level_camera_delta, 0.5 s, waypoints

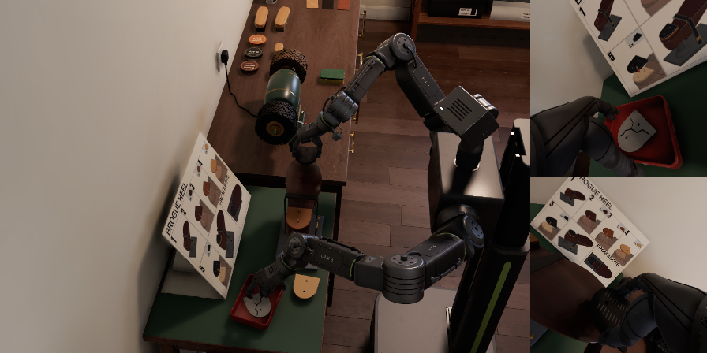R 99 1242 1405, 0 100 0, -99 0 15, 62, tips 12 4 105, 19 79 107, 5 78 105, -8 36 47, -18 35 43. L -26 1395 1010, -1 100 0, 97 1 23, 81, tips 13 8 104, 20 -87 105, 5 -87 105, -8 -34 56, -18 -33 49. Base. Camera 1461, -2 69 72, 100 2 0

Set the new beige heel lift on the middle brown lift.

R500500500500500500485t501538492i499486501m500477496r500500500l500500500 L603511523500553500500t500500500i500500500m500500500r500500500l500500501 B500500500
